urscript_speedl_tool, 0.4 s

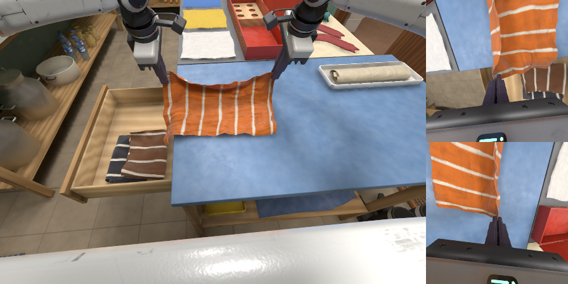R 204 350 504, -1 95 30, -3 -30 95, 2. L -155 350 480, -1 95 30, 3 30 -95, 2. Base. Head -5 56. Camera 1250, 0 83 56, 100 0 0

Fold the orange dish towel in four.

speedl(in_tool([0.006, -0.054, -0.022, -0.02, -0.01, 0.03]), a=5) # right
rq_move(250) # right
speedl(in_tool([-0.014, 0.040, -0.022, 0.02, 0.01, 0.04]), a=5) # left
rq_move(251) # left
set_base([0.000, 0.000, 0.000])
set_head([0.00, 0.00])
